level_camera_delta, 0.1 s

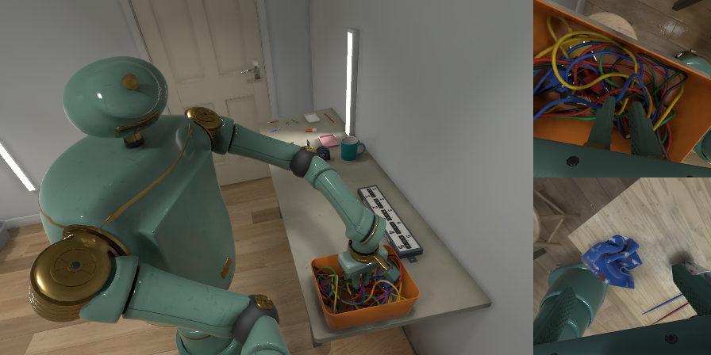R -62 632 22, 0 100 0, -24 0 -97, 110. L 154 723 473, 0 100 1, -95 1 -31, 18. Base. Camera 839, -8 59 80, 99 14 0

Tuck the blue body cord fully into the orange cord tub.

R500500500 L501499498500500500524 B500500500
